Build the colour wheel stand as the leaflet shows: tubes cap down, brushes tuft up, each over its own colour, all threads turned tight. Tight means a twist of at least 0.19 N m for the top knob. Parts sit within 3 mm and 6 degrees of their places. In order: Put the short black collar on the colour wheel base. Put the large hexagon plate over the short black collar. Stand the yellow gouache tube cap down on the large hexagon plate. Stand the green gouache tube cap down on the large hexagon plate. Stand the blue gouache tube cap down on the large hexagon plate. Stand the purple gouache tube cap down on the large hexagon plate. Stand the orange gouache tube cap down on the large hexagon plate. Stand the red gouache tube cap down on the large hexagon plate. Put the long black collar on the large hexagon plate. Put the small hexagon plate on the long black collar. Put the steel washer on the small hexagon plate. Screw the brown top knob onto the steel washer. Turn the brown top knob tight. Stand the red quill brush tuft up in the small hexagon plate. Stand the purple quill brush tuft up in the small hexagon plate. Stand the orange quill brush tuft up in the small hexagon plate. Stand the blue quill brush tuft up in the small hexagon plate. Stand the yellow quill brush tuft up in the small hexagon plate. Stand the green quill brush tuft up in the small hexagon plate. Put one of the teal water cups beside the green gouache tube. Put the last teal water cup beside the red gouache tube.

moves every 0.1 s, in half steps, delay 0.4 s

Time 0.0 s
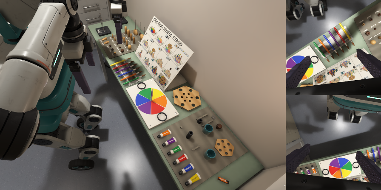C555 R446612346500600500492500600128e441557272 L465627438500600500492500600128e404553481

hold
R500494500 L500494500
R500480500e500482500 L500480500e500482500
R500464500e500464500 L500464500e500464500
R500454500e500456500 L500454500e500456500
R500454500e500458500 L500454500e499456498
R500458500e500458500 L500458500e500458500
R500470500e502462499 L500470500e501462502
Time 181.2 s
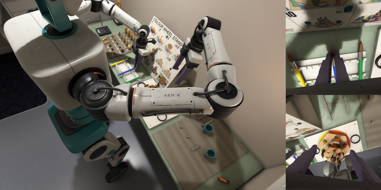C555 R538643378474597500499500400090e545583304 L486692441482598489551500414010e432595465

L523434431497588482500
L525440429490584470500
L528442430482578459500
L529444429472572451500
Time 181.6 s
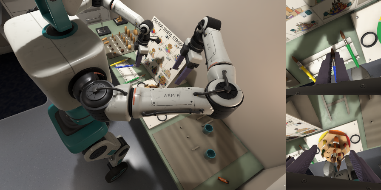C555 R538643378474596500499500400090e545583304 L488677432481598498512500401010e436587463

L527444425462570449500
L523444423453570453500
L520440423447568459500
L518438420442566466500
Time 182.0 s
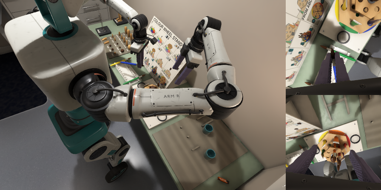C555 R538642378474596500499500400090e545584304 L494664416506600494450498413010e433579463

L514434418436562470500
L514430415428550474500
L514430418425534479500
L512444426431520484500
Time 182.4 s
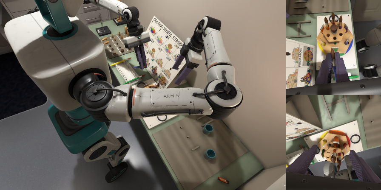C555 R538642378474597500499500400090e545584304 L499651399524584452412498452010e419588471

L512464442443508490500e509578466
L508486464464502495500e504552475
L504498482482500499500
hold
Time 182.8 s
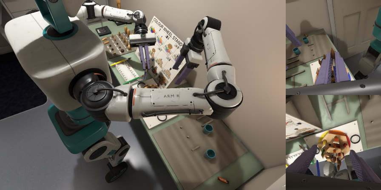C555 R538643378474597500499500400090e545584304 L502636381514543411401500484010e421608468

hold
hold
L500506500
L500510500
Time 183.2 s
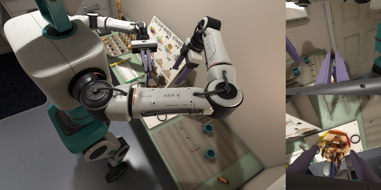C555 R538643378474597500499500400090e545583304 L503633374513521403401500487010e423621463

L499516498
L499520498
L500524500
L500526500
L500534500
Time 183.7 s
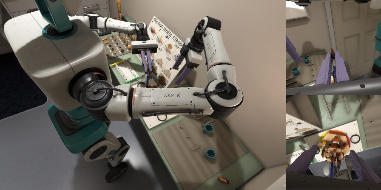C555 R538643378474597500499500400090e545583304 L503634374513521403401500487010e423622462

L500544500
L500554500
L502560499
L502560499
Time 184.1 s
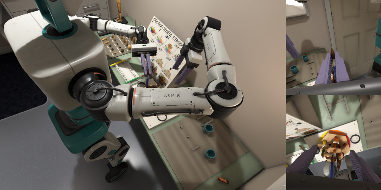C555 R538643378474597500499500400090e545583304 L503639374513521403401500487010e422624461

L500556500
L498540501
L500524500
hold
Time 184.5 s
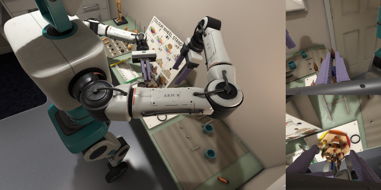C555 R538643378474597500499500400090e545583304 L503650374513521403401500487010e422629458

L500502500
hold
hold
L500500500500500500510
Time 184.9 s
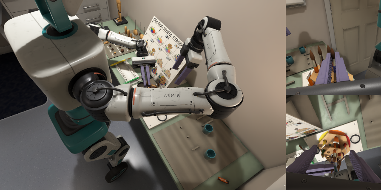C555 R538643378474597500499500400090e545583304 L503659374513521403401500487010e422633456

hold
hold
hold
L499498506
L498496514
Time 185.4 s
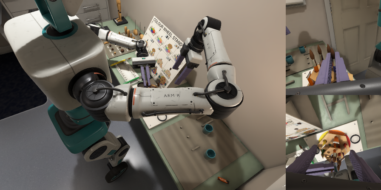C555 R538643378474597500499500400090e545583304 L503659374513521403401500487010e422633456

L495496531503500500500
L492498550508500501500
L485506571522498503500
L477518587542498506500e477434549
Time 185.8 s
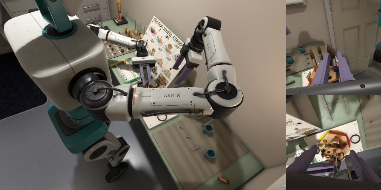C555 R538643378474597500499500400090e545583304 L503659375513521403401500487020e422633456

L471530596557490510510e466412558
L471540601567478517500e455408553
L472542603569462523500
L475538598566448526500
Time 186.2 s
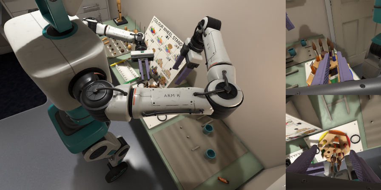C555 R538643378474597500499500400090e545583304 L500660388514533407401500486020e419628461

L475532593560440530500
L472530593553434535500
L469530593548432542500
L464528589543430548500
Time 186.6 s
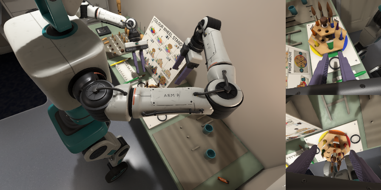C555 R538643378474596500499500400090e545583304 L494668410522576439407498463030e409609472

L461524589535428551500
L457524587525426551500
L456526585516422545500
L457526587508418531500
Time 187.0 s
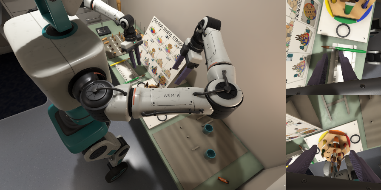C555 R538643378474597500499500400090e545583304 L488675430516597484437498423030e409594474

L460526584503418518500
L465524578502420509500e468508511
L476520565501434502500
L484514546500456500500
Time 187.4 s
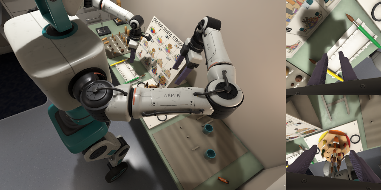C555 R538643378474597500499500400090e545583304 L478680449485599500491499400030e420592471

L491508524500476500500
hold
hold
L500500500
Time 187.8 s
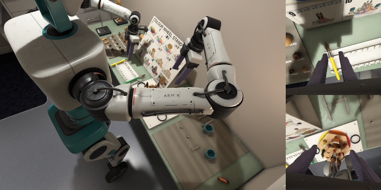C555 R538643378474597500499500400090e545583304 L472685465481598491544500410030e414594473

L500500500500500500500
L498508501500498500500
L498520501
L497532502500498500500
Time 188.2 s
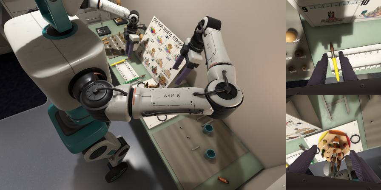C555 R538643378474597500499500400090e545583304 L471686467482598489550500413030e412595474

L498544501500496500500
L498542501
L500528500
L500512500502500499470
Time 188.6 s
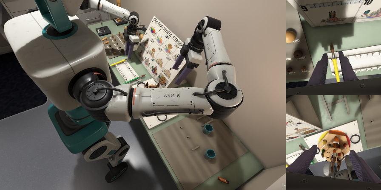C555 R538643378474597500499500400090e545583304 L471689467482598489551500414030e412596473

L500504500
hold
hold
hold
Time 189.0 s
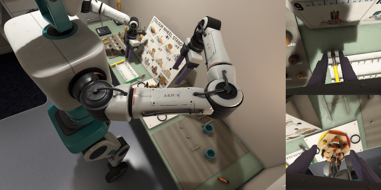C555 R538643378474597500499500400090e545583304 L470696467482598489552500415030e414600473

hold
L500494500
L500486500
L502472496500504497500
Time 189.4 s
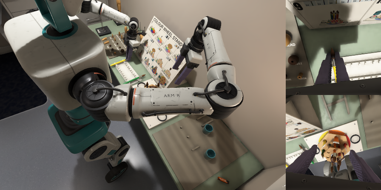C555 R538643378474597500499500400090e545583304 L470696467482598489552500415010e413600473

L507456490502510493500
L519444476505522486500
L532438456509536476500
L547436436511552464500
L559436419508564454500
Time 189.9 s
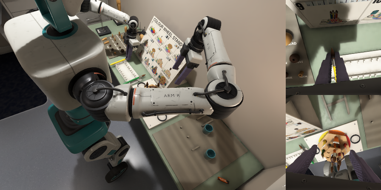C555 R538643378474597500499500400090e545583304 L470693467483598490551500414010e412599473

L565436407504570448500e468480507
L565434400498572447500
L564432395489574448500
L562432392480574450500
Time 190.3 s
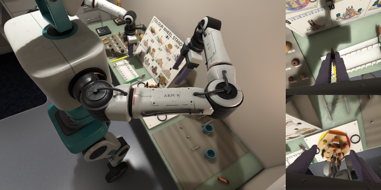C555 R538643378474596500499500400090e545583304 L476682460496600498532499405010e407592475

L558432390473574450500
L555430390467572455500
L554430391463572460500
L549428392457570465500
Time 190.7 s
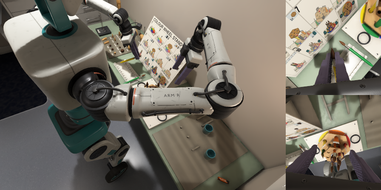C555 R538643378474596500499500400090e545583304 L492665436536592488471499404010e400590476

L543430393451568471500
L539430394451570477500
L533438401453566483500
L527456418459556488500
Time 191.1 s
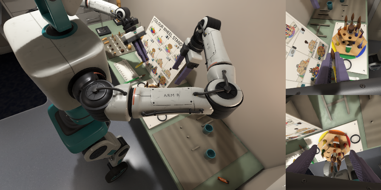C555 R538642378474597500499500400090e545583304 L503650412546570445424498435010e403598475

L517478443470540493500
L509498466483522497500
L504506485492510499500
hold
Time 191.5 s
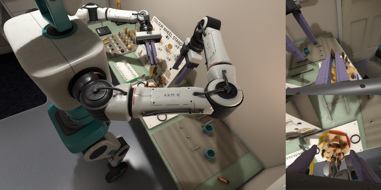C555 R538643378474597500499500400090e545583304 L512635389516537408402498483010e427613464

hold
hold
L500504500
L498508501
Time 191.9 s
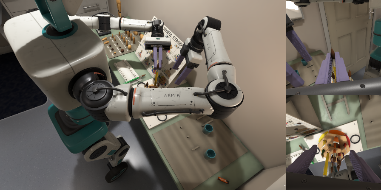C555 R538643378474597500499500400090e545583304 L514633380496521402400500504010e442617451

L497516500
L497520500
L500522500
L500526500
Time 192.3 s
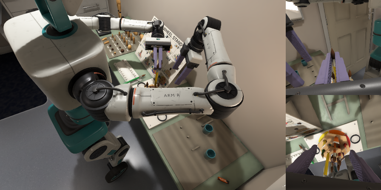C555 R538643378474597500499500400090e545583304 L514633380496521402400500504010e442617451

L500536500
L500544500
L500554500
L500560500
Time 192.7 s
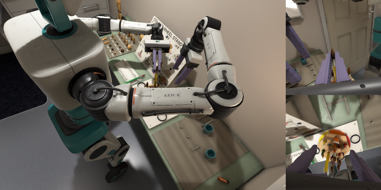C555 R538643378474597500499500400090e545583304 L514637380496521402400500504010e442619450

L500560500
L500556500501500502500
L500540500
L500522500
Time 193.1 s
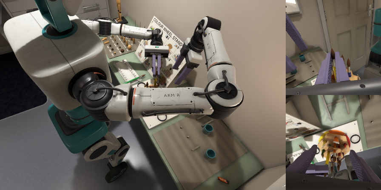C555 R538643378474597500499500400090e545583304 L514646380496521402400500504010e442622448

L500510500
hold
L500500500
hold
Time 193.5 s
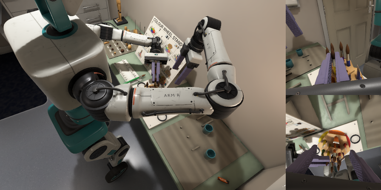C555 R538643378474597500499500400090e545583304 L514658380496520402400500504010e444626443

L501500502500500500510
hold
L500500500
hold
L501500502
L500498510
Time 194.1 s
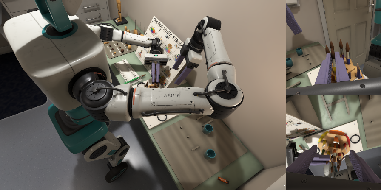C555 R538643378474597500499500400090e545583304 L514659380496521402400500504010e444627443

L501496522
L500496537507500500500
L497500550517500500510
L492514556534496499500e478460554
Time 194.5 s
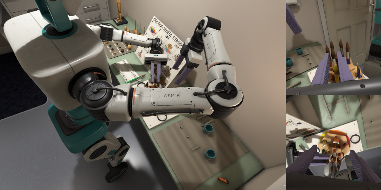C555 R538643378474597500499500400090e545583304 L514659381496521402400500504020e444627443

L490528557553490501500e461448571
L488536551564480505500e446444575
L489538543566470508500
L490536540563458511500
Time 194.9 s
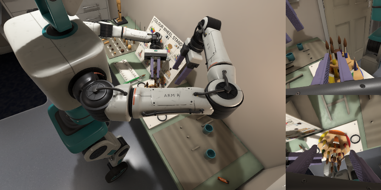C555 R538643378474597500499500400090e545583304 L514659390497530405400500503020e443623445

L490530537558446514500
L489526536553440518500e494408519
L486526538549436526500e528402494
L481526539548432534500e553418471
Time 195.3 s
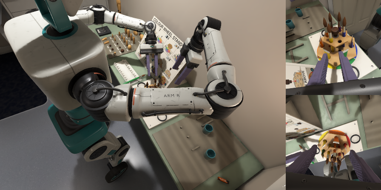C555 R538643378474596500499500400090e545583304 L511667400509571430401497484030e433611461

L477526539545428541500e569442449
L474524539539426546500e578462435
L469524535530422547500e570490436
L471518531521418542500
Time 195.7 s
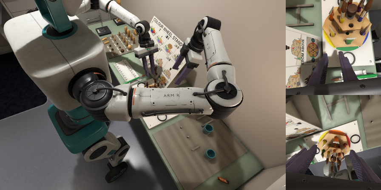C555 R538643378474597500499500400090e545583304 L508673409519594471420498441030e432592465

L470524527511412532500
L475526526504410519500
L478526524502414509500
L483522520500424503500
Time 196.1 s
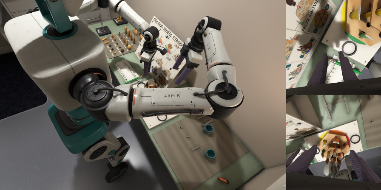C555 R538642378474597500499500400090e545583304 L503678417492600501466498406030e447583453

L489516516500444500500
L494510509500464500500
L497504502500484500500
hold
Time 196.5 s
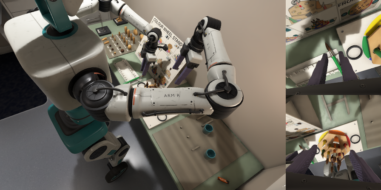C555 R538643378474597500499500400090e545583304 L497684423480598494532500405030e448588452

L500500500
hold
L501504502
L500514503
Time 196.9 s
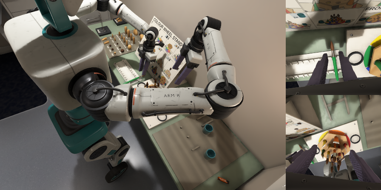C555 R538643378474597500499500400090e545583304 L496686424482598489553500415030e444589456

L500528503
L500540503500498500500
L501544502
L501534502
L501518502502500499470
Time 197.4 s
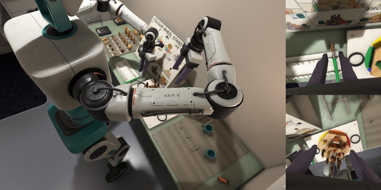C555 R538643378474597500499500400090e545583304 L496688425482598489552500415030e444590456

L500506500
L500502500
hold
hold
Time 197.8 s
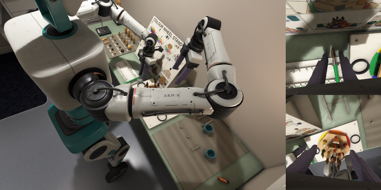C555 R538643378474597500499500400090e545583304 L496696425482598489553500415030e445595455

hold
L500498500
L500488500
L500476500500502500500
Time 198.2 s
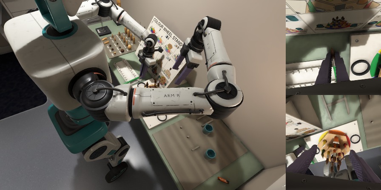C555 R538643378474597500499500400090e545583304 L496696425482598489553500415010e445595454

L501460494498508501500
L502446489498520501500
L503436480500540500500
L505432469500558497500
L509432461500574493500
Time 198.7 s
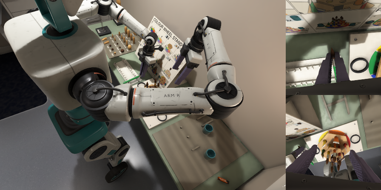C555 R538643378474597500499500400090e545583304 L496693425482598490552500414010e445594455

L512434456499582486500e504452489
L517440455496580471500e481452511
L521444455488574457500e455464536
L521446455478568449500e432486556
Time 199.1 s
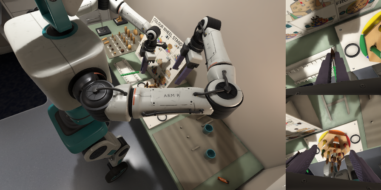C555 R538643378474597500499500400090e545583304 L497678420482598496519500402010e446586454

L522446452468564447500e416510565
L518444447459564448500
L514444445454564452500
L513440443449560458500
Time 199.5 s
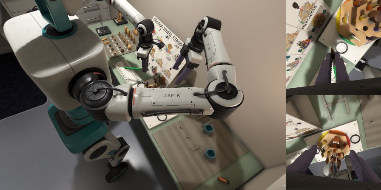C555 R538643378474596500499500400090e545583304 L501665410506600496460499408010e443576456

L509436441443556463500
L508430440434546464500
L507428442429534465500
L509438451434520472500
